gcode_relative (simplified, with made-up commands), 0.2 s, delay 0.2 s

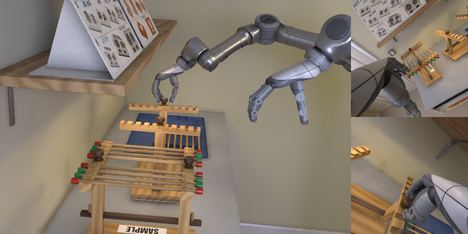R 838 -199 308, -1 -1 -100, 100 -5 -1, 32, tips 14 25 134, 25 74 136, 7 73 136, -11 67 131. L 519 430 461, 0 0 -100, -100 0 0, 104, tips 9 10 133, 25 -112 135, 6 -113 135, -11 -113 131. Base. Camera 734 1394 755, 3 -95 -31, -100 -6 6

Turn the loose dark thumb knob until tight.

T1 G91 G1 X0.0 Y-0.1 Z-0.3 A-0.1 B0.0 C16.7 S33.2
T1 M100 (thumb) 0.0 1.3 0.0
T1 M100 (ring) 0.0 5.5 0.0
